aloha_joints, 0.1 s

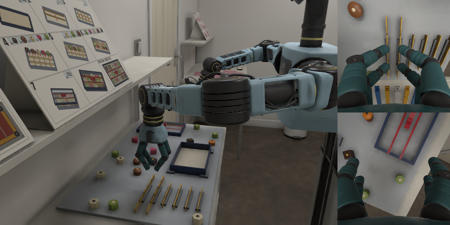R joints 105 86 -116 122 -101 56 -76, 464 -316 942, 38 18 -91, 42 -91 0, 112, tips 19 -66 131, 19 66 131, -19 66 131, -19 -66 131. L joints 92 46 -102 96 -90 79 -130, 501 199 921, 0 0 -100, -100 0 0, 14, tips 19 15 131, 19 -15 131, -19 -15 131, -19 15 131. Torso joints 711. Base. Camera 273 985 1364, 21 -92 -32, -97 -23 1
[1.605, 0.796, -1.781, 1.673, -1.568, 1.382, -2.268, 0.12, 0.019, 0.015, 0.131, 0.019, -0.015, 0.131, -0.019, -0.015, 0.131, -0.019, 0.015, 0.131, 1.836, 1.502, -2.025, 2.133, -1.760, 0.973, -1.332, 1.00, 0.019, -0.066, 0.131, 0.019, 0.066, 0.131, -0.019, 0.066, 0.131, -0.019, -0.066, 0.131, 0.711, 0.000, 0.000, 0.000]

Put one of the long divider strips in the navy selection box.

[1.607, 0.814, -1.782, 1.692, -1.571, 1.379, -2.267, 0.13, 0.019, 0.015, 0.131, 0.019, -0.015, 0.131, -0.019, -0.015, 0.131, -0.019, 0.015, 0.131, 1.840, 1.509, -2.022, 2.153, -1.771, 0.982, -1.316, 1.00, 0.019, -0.066, 0.131, 0.019, 0.066, 0.131, -0.019, 0.066, 0.131, -0.019, -0.066, 0.131, 0.711, 0.016, -0.012, -0.008]
